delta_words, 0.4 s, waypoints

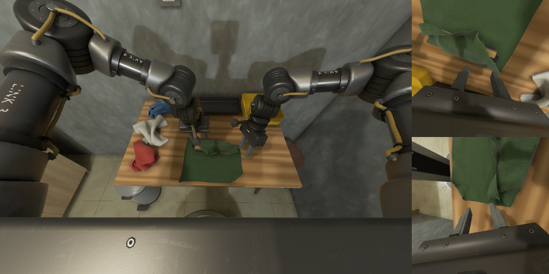R 165 522 296, -15 95 -26, -27 22 94, 40. L -28 501 361, 16 97 21, -99 15 5, 48. Base. Head 0 55. Camera 602, 0 82 57, 100 0 0

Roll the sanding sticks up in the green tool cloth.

R right 2 up 11 near 21 tipaway 12 ccw 8 tipleft 3 L left 11 down 37 away 72 tipnear 16 ccw 1 tipleft 9 B500500500
